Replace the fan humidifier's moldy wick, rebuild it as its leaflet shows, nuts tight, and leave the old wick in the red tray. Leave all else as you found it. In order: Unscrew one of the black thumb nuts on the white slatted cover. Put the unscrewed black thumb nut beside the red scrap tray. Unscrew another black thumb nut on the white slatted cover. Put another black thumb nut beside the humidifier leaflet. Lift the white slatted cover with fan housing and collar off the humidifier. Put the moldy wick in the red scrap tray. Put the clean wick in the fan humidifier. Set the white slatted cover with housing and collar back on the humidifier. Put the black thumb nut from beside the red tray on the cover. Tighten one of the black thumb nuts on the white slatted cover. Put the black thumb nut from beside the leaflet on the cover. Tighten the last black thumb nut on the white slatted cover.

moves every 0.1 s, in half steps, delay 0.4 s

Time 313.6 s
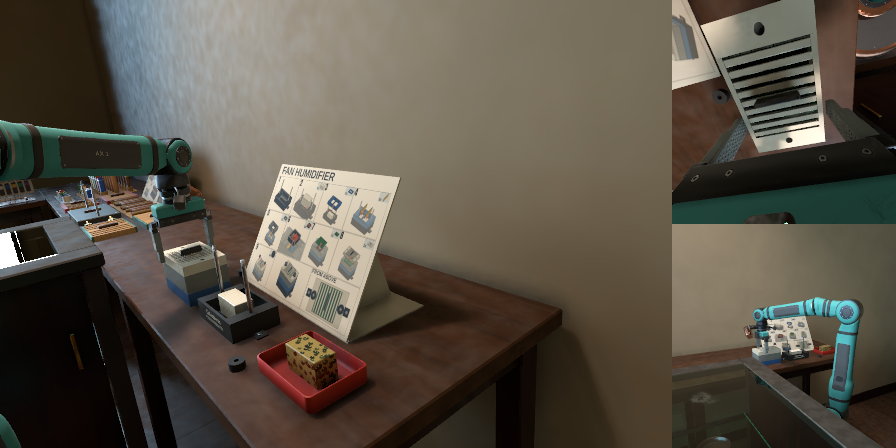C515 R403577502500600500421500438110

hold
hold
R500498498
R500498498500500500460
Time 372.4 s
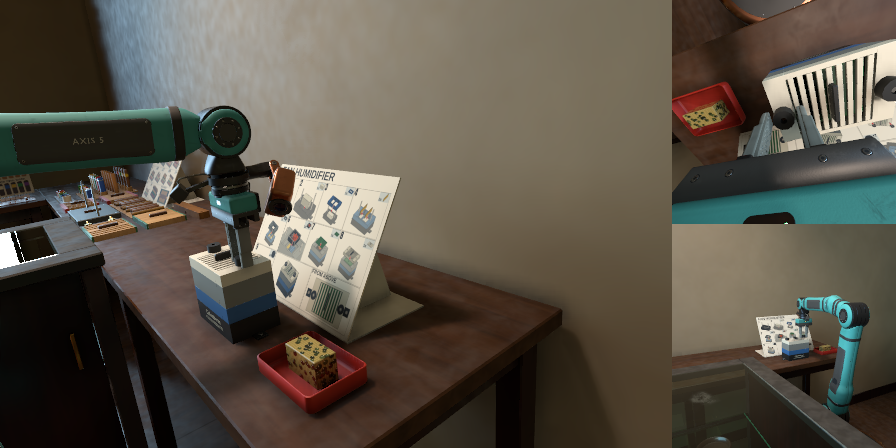C515 R452561440500600500436500576035

R498498498500360502500
R498498498500360500500
R498498500500360500500
R498498500500362500500
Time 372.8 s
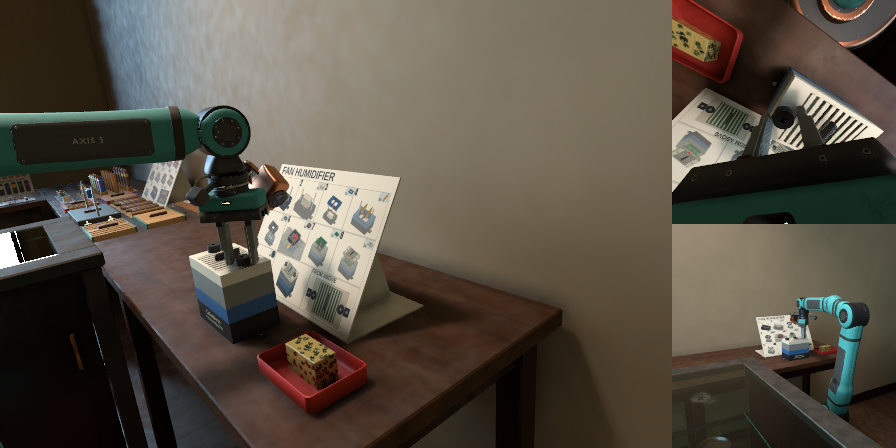C515 R452561440500600500401501516035

R498498500500362500500
R500498498500368500500
R500498498500406500500
R498498500500448500465
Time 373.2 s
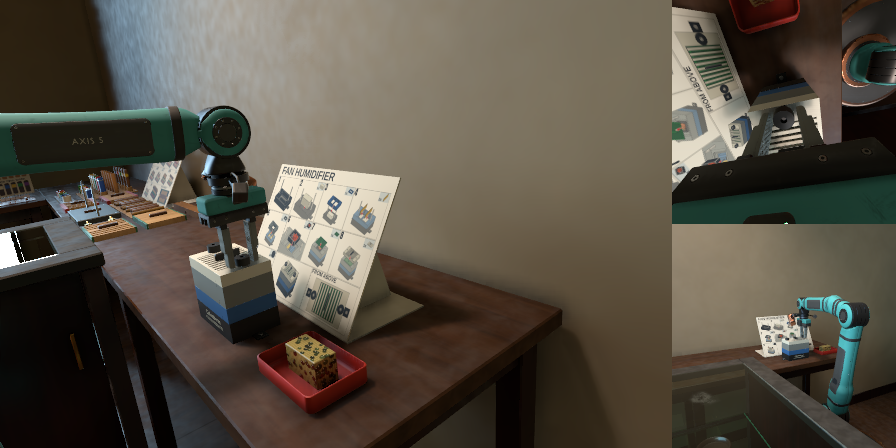C515 R452561440500600500428500431035

R498498500
R498498500500502500500
R498498500500544500500
R498498500500588500500
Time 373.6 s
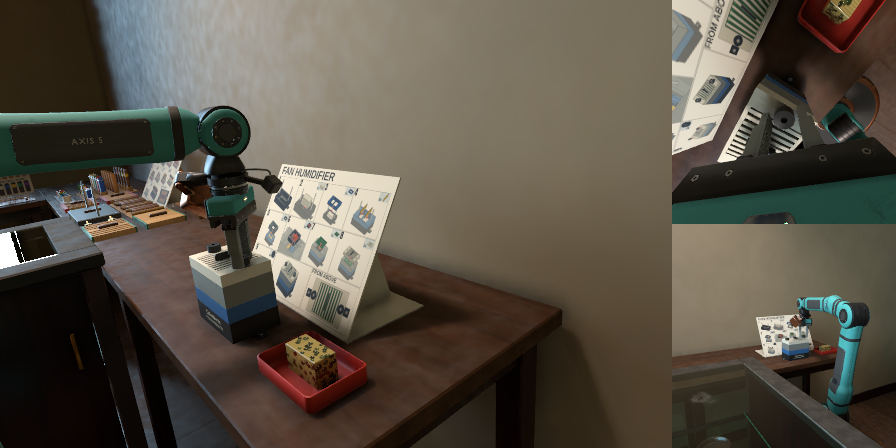C515 R452561440500600501494501400035

R498498500500622500500
R498498500500636500500
R498498500500640500500
R498498500500640500500
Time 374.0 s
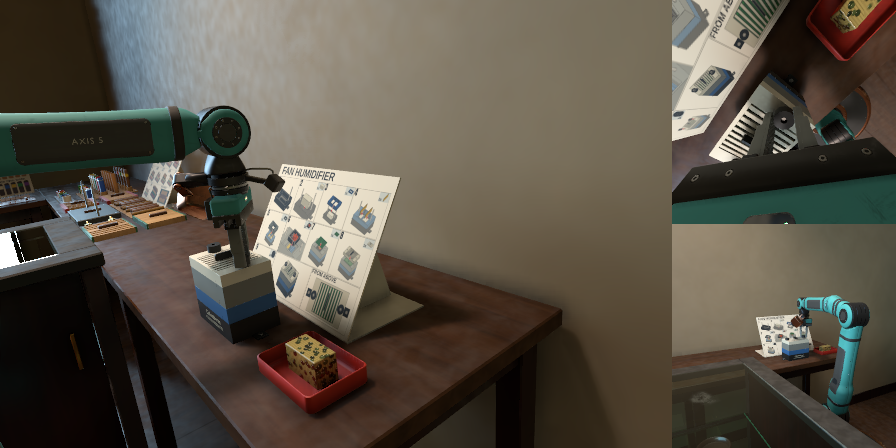C515 R452561440500600500496500400026

R498498500500640500500
R498498500500640500500
R498498500500640500500
R498498500500640500500
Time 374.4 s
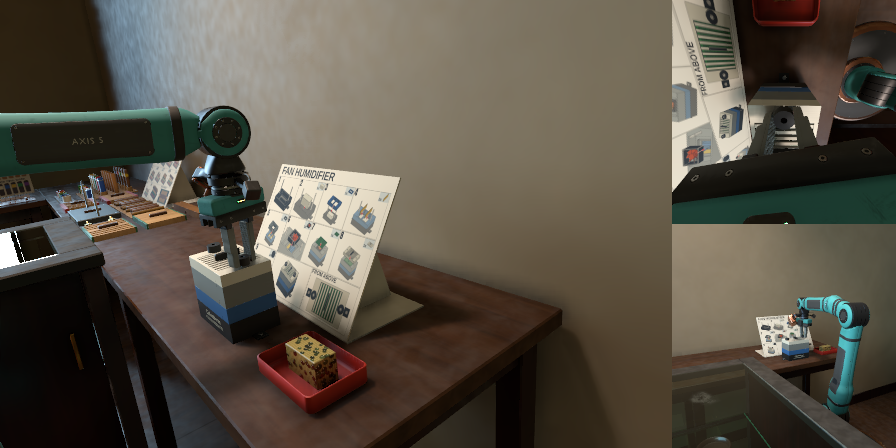C515 R452561440500600500430500429026

R498498500500640500500
R498498500500640500500
R498498500502640500500
R498498500502640500500
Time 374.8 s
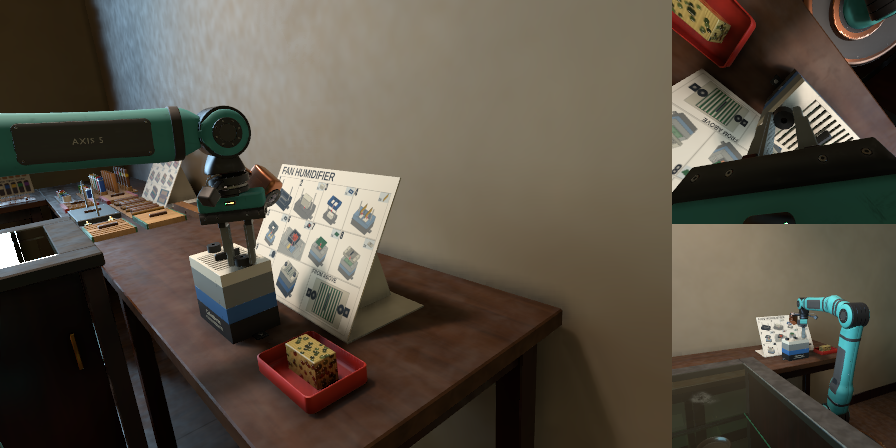C515 R452561440500600500400500503026

R498498500500640500500
R498498500500640500500
R498498500500640500500
R498498500500640500500
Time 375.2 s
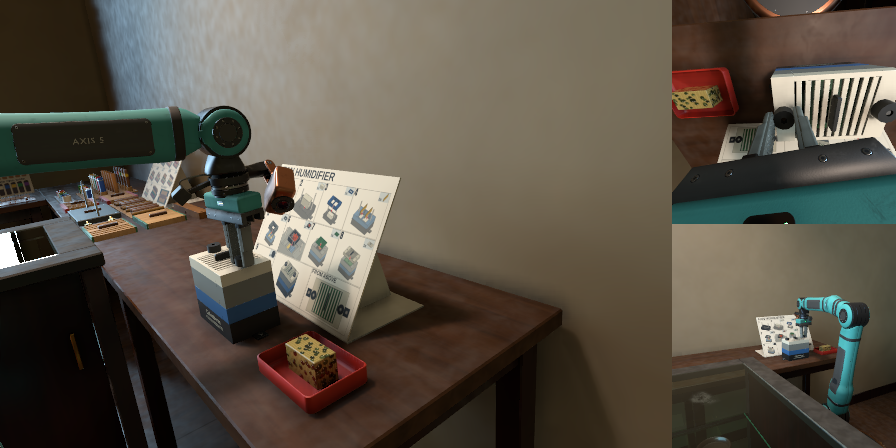C515 R452561440500600500434500575026

R498498500500640500500
R498498500500640500500
R498498500500640500500
R498498500500640500500
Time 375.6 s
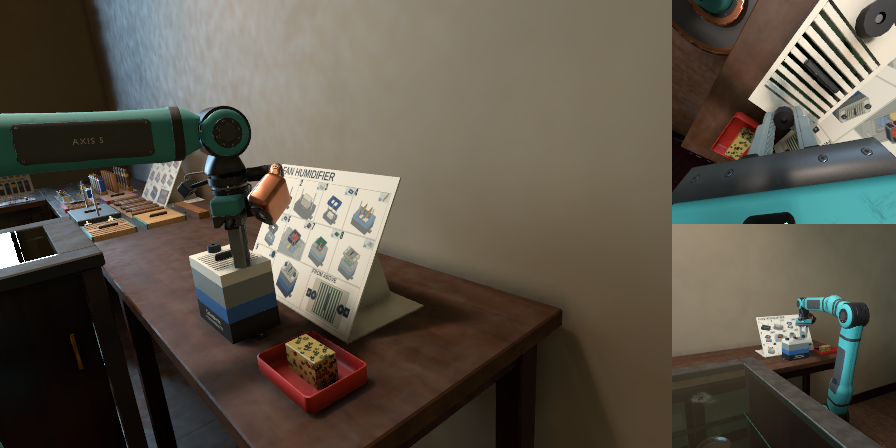C515 R452561440500600500510500600026

R498498500500640500500
R498498500500640500500
R498498500500640500500
R498498500500632500500
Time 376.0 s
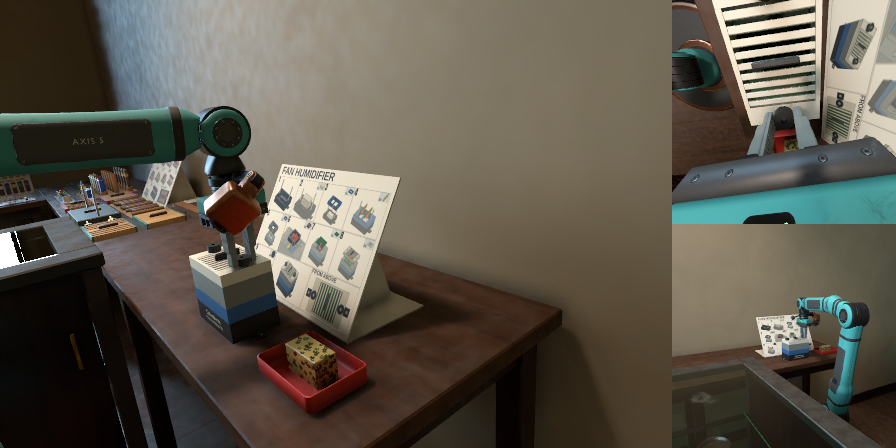C515 R452561440500600500579500561026

R498498500500594500500
R498498500500550500500
hold
hold
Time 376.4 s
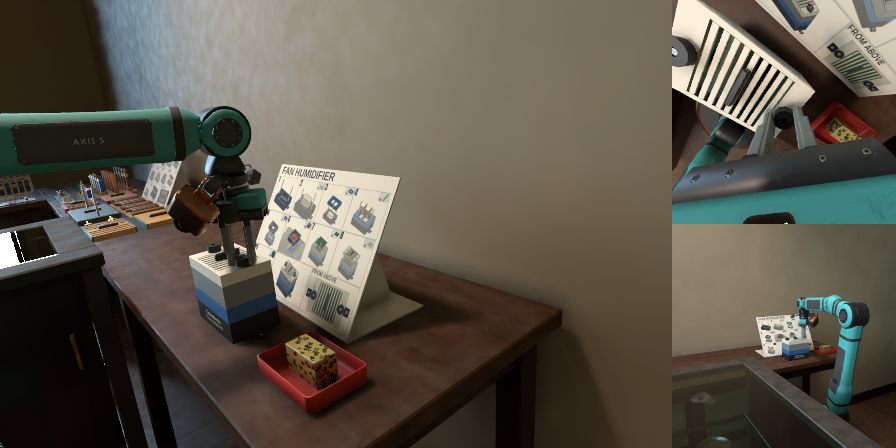C515 R452561440500600500599500484026

hold
hold
R498498500500456500510
R498498500502410500509
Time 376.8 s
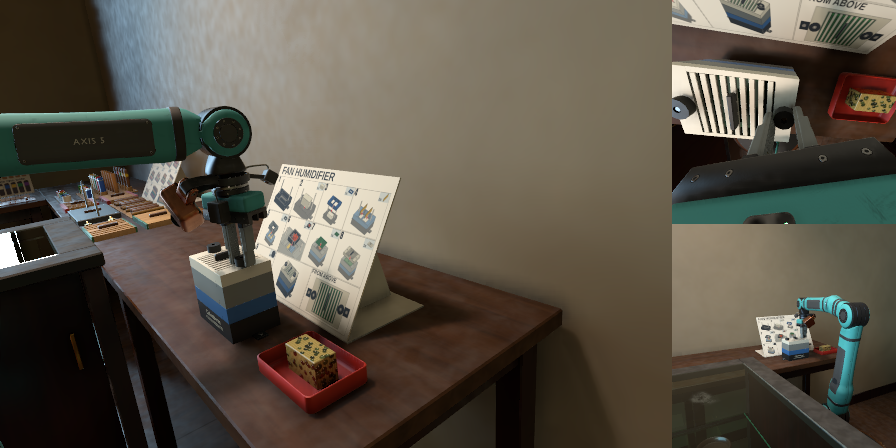C515 R452561440500600500584500445026

R498498500502374500500
R498498498500362500500
R498498498500360498500
R498498500500360498500
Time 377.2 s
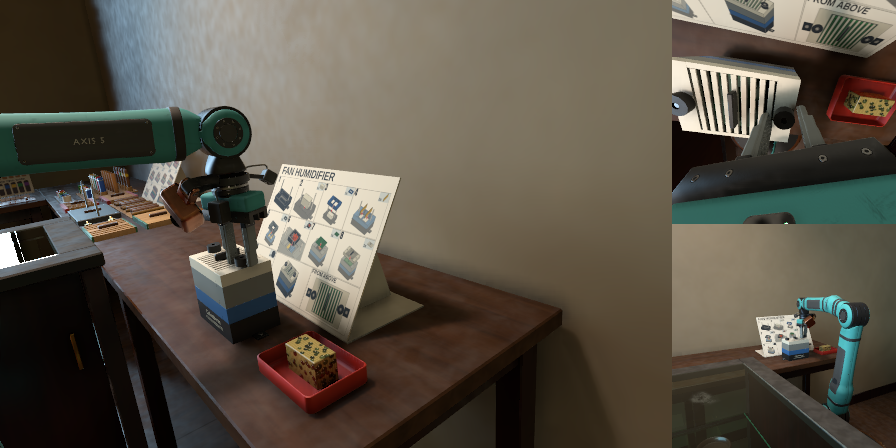C515 R452561440500600500589500455036

R498498500500360500500
R498498500500360500500
R498498498500360500500
R498498498500362498500
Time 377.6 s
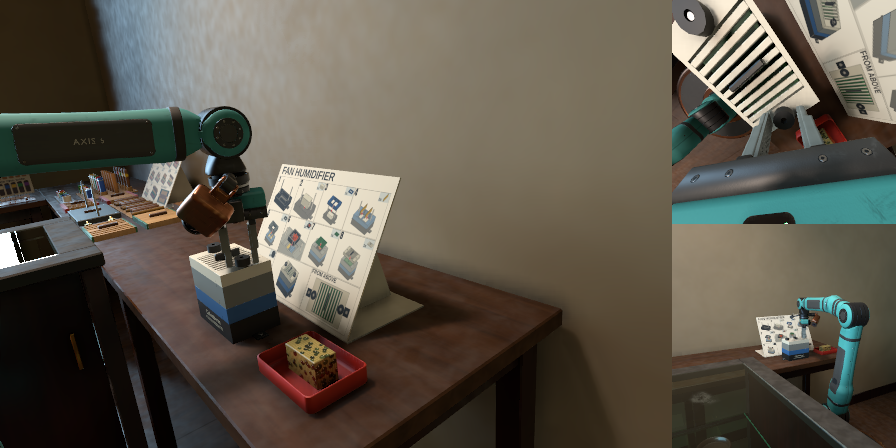C515 R452561440500600500595500532035

R498498498500362498500
R498498500500362498500
R498498500500360500500
R498498500500360500500
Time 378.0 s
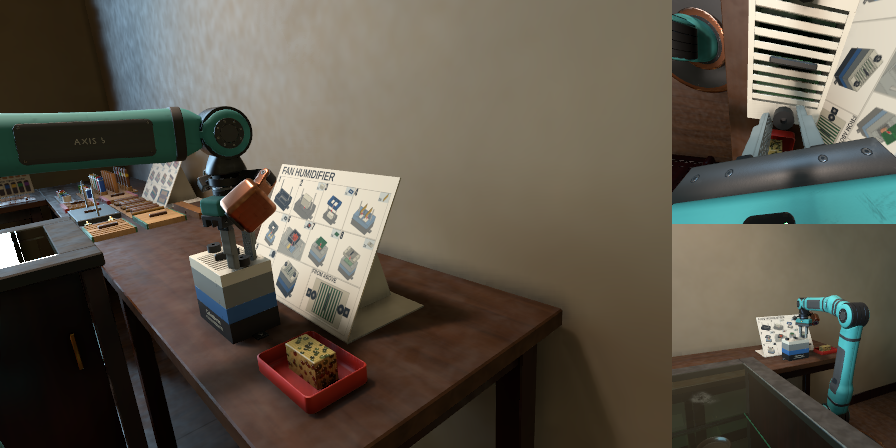C515 R452561440499600500550500587035

R498498500500360500500
R498498500502360500500
R498498498502360500500
R498498498502360500500
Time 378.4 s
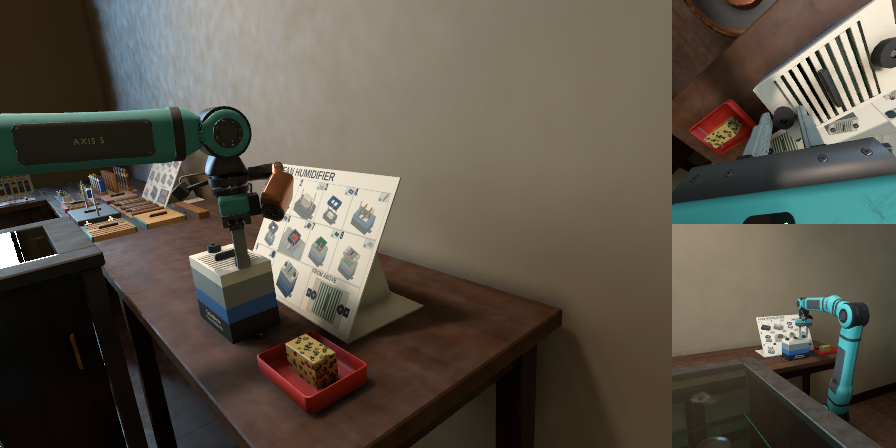C515 R452561440500600500462500592035

R498498498500360500500
R498498500500362500500
R498498500500362500500
R498498500500362500500
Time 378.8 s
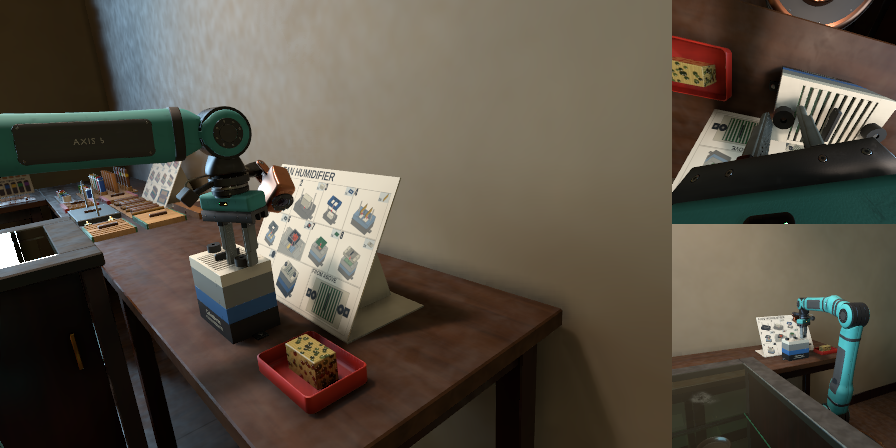C515 R452561440500600500410500545035

R498498498500360500500
R498498498500360500500
R498498498500360500500
R498498500500368500500
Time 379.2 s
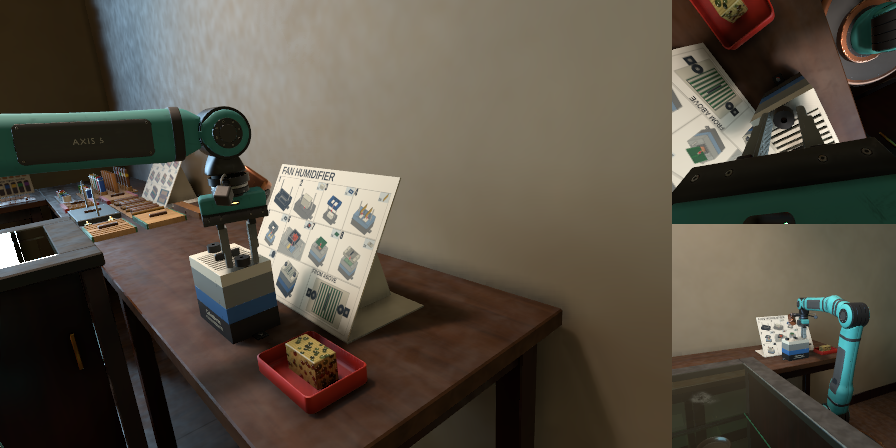C515 R452561440500600500410500456035

R498498500500406500500
R498498500500450502465
R500498500500482502500
R500498500500502500500
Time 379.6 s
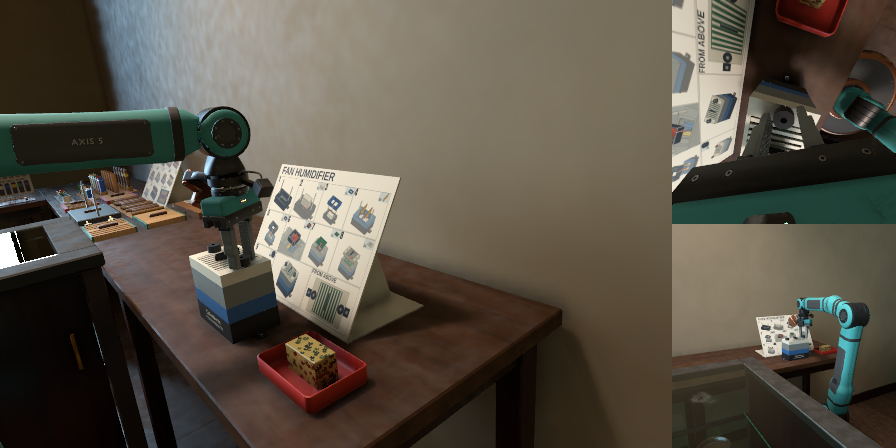C515 R452561440501600500470500404035

R500498500500544500500
R500498500500588500500
R500498500500624500500
R500498500500638500500
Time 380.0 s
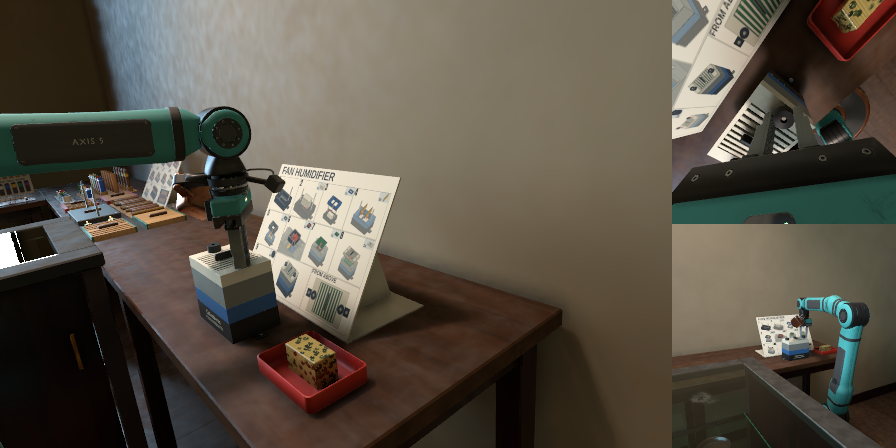C515 R452561440500600500502500400026

R500498500500642500500
R498498500500642500500
R498498498500642500500
R498498498500642500500
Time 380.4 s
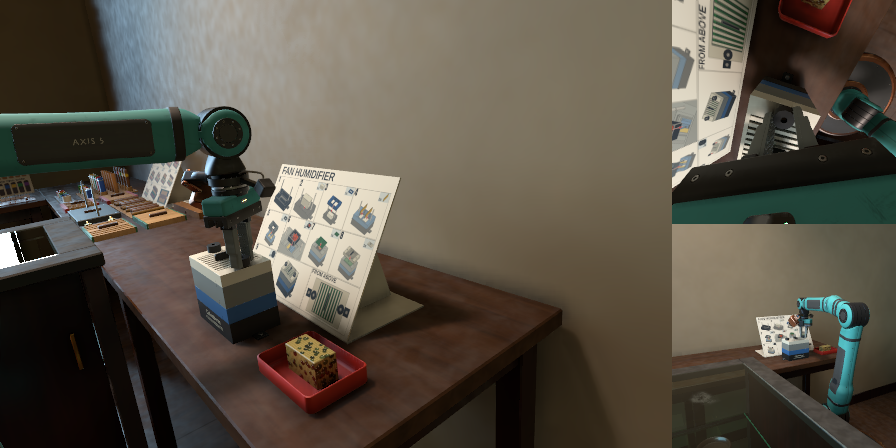C515 R452561440500600500455500411026

R498498498498640500500
R498498498498640500500
R498498498500640500500
R498498498500640500500
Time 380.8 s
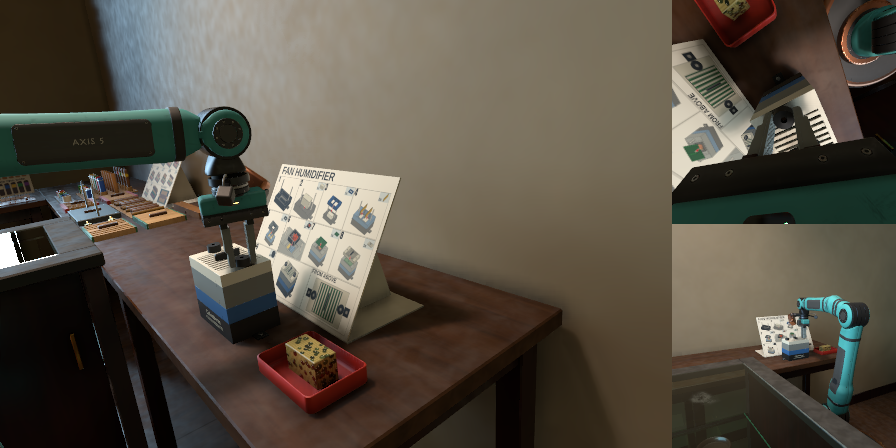C515 R452561440500600501407500463026

R498498500500640500500
R498498500500640500500
R498498500500640500500
R498498500500640500500
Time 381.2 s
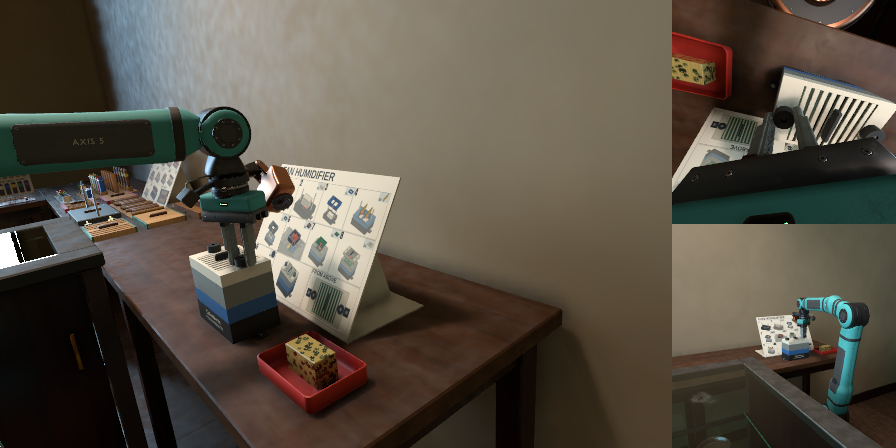C515 R452561440500600500409500542026

R498498500500640500500
R498498500500640500500
R498498500500640500500
R498498500500640500500
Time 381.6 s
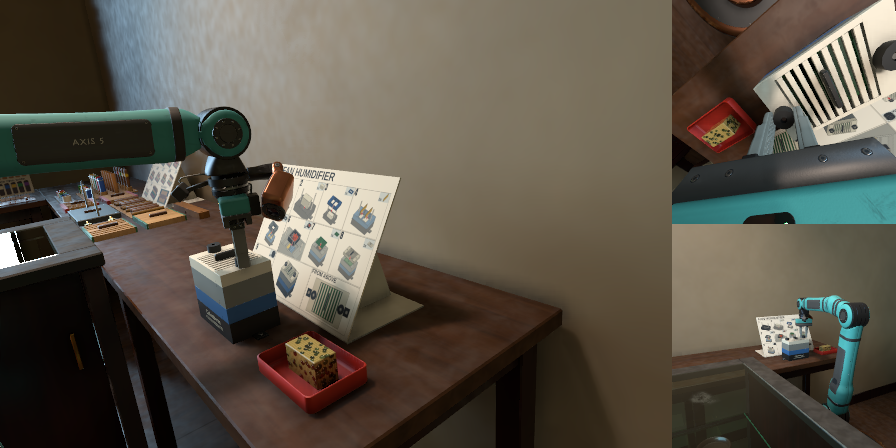C515 R452561440500600500479500598026

R498498500502640500500
R498498500502640500500
R498498500502640500500
R498498500500640500500
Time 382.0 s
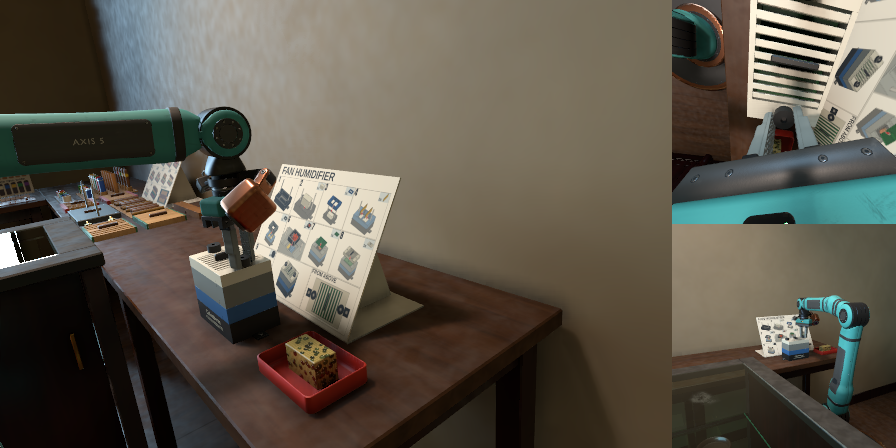C515 R452561440500600500557500582026

R498498500500640500500
R498498502500632500500
R498498500500594500500
R498498500500550500500
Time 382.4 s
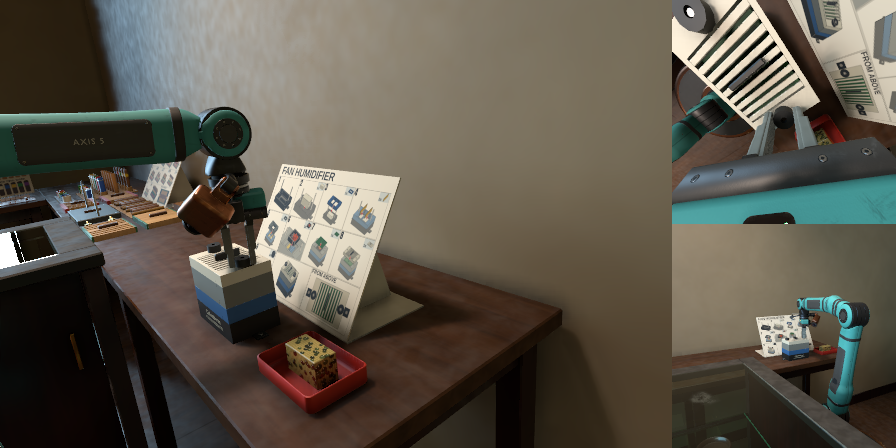C515 R452561440500600500599500514026

hold
hold
hold
hold
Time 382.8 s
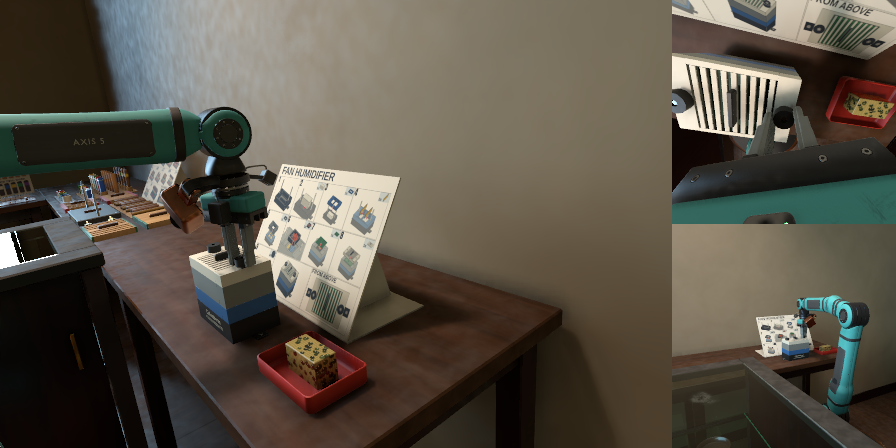C515 R452561440500600500587500451026

R498498500500456500510
R498498500500410500509
R498498500500374500500
R498498500502362500500
R498498500502360500500
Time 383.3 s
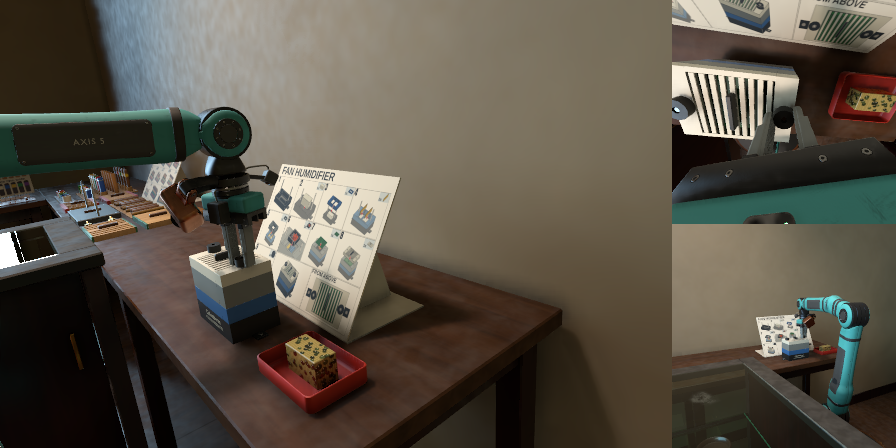C515 R452561440500600500584500445026

R498498500500360498500
R498498500500360498500
R498498500500360498500
R498498498500360500500
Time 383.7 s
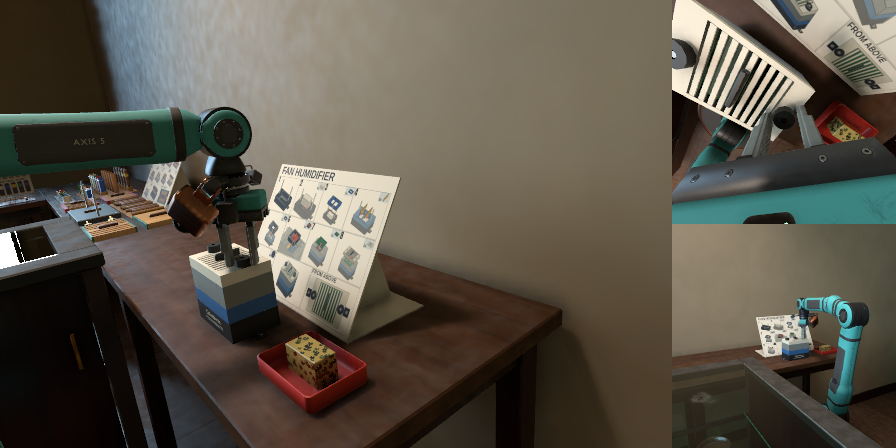C515 R452562440500600500600500502035

R498498498500360500500
R498498498500362500500
R498498500500362498500
R498498500500360498500
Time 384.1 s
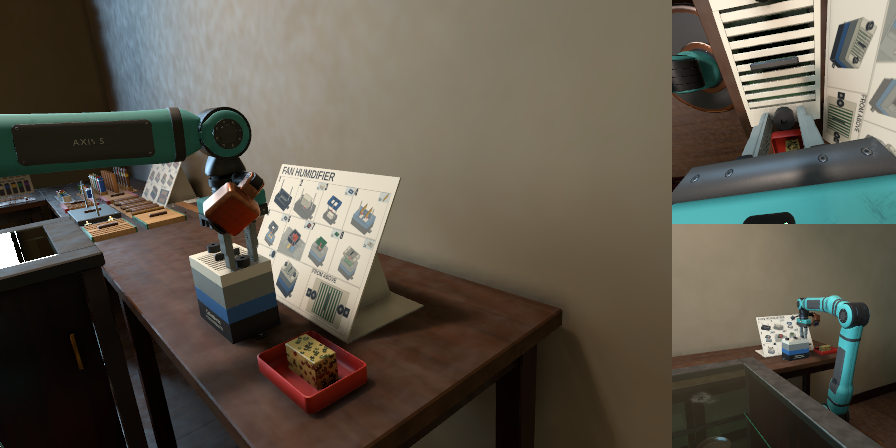C515 R452561440500600500567500575035

R498498500500360500500
R498498500500360500500
R500498500502360500500
R498498498502360500500
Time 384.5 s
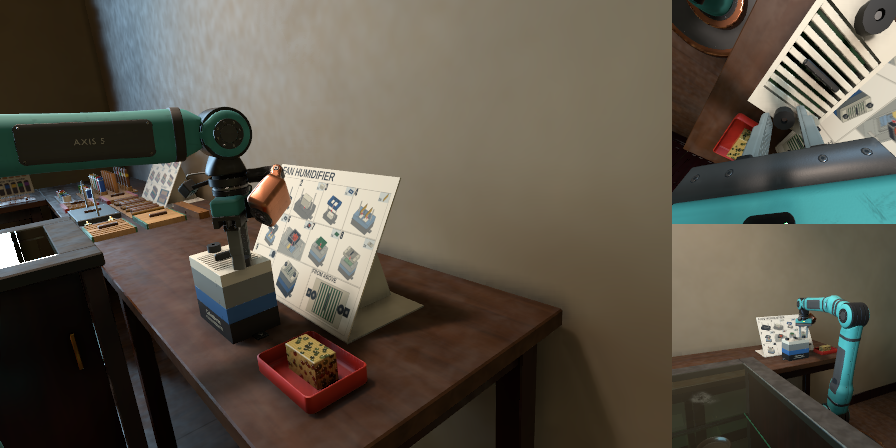C515 R452562440500600500502500600035

R498498498502362500500
R498498498500362500500
R498498500500360500500
R498498500500360500500
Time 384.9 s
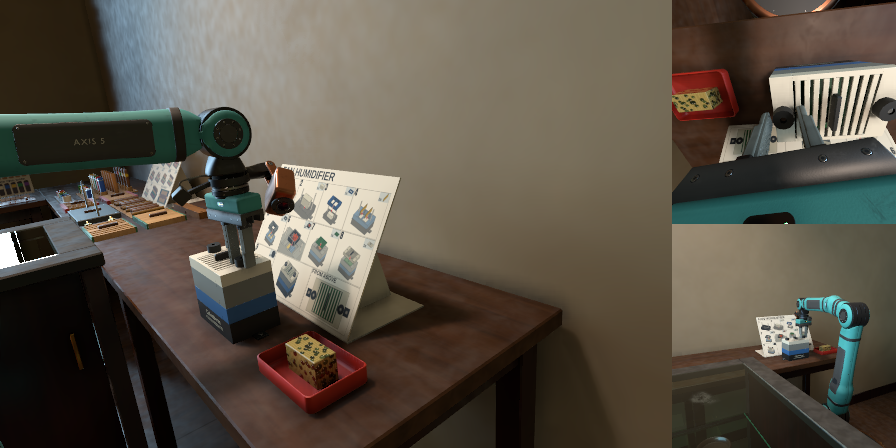C515 R452562440500600500421500562035

R498498500500360500500
R498498498500360500500
R498498498500360500500
R498498498500360500500
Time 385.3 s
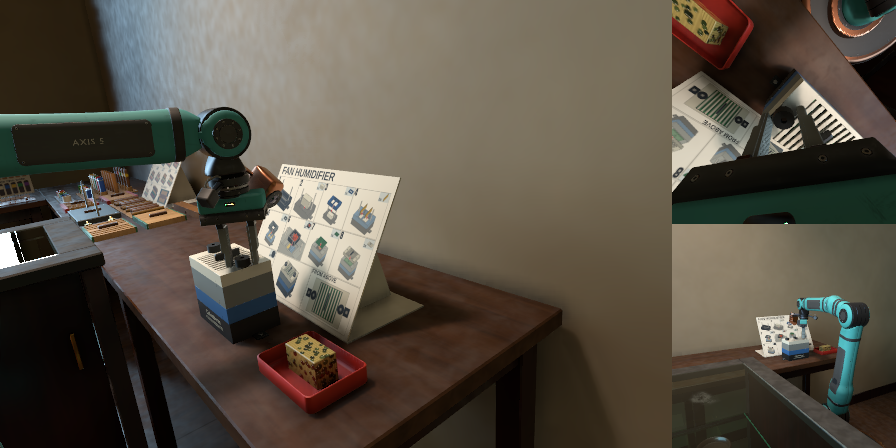C515 R452562440500600500401500485035

R498498500500368500500
R498498500500406500500
R498498500500450502465
hold
